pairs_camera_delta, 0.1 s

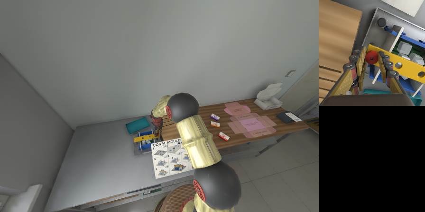R -19 248 981, 0 71 71, -78 44 -44, 25. Base. Camera 1834, 0 -72 -70

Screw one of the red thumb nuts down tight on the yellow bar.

position x=+0 y=+0 z=-1 rotation rx=+0.0 ry=+2.3 rz=+2.9 grip=+10 | base forward=+0 left=+0 turn_left=+0.0
